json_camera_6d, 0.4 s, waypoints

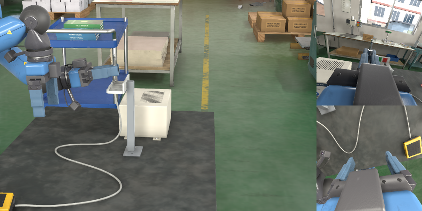R -292 1 1376, 6 95 30, -15 31 -94, 94. L -125 -101 1512, 98 -13 -13, -8 31 -95, 12. Camera 614, 0 -95 -31
{"right": {"position": [-0.292, 0.001, 1.376], "rotation": [0.986, -0.011, -0.164, -0.152, 0.309, -0.939], "gripper": 0.094}, "left": {"position": [-0.125, -0.101, 1.512], "rotation": [-0.165, -0.941, -0.295, -0.079, 0.311, -0.947], "gripper": 0.012}}

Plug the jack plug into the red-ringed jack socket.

{"right": {"position": [-0.292, 0.001, 1.376], "rotation": [0.986, -0.012, -0.164, -0.152, 0.309, -0.939], "gripper": 0.094}, "left": {"position": [-0.168, -0.091, 1.540], "rotation": [0.011, -0.951, -0.309, -0.080, 0.307, -0.948], "gripper": 0.000}}
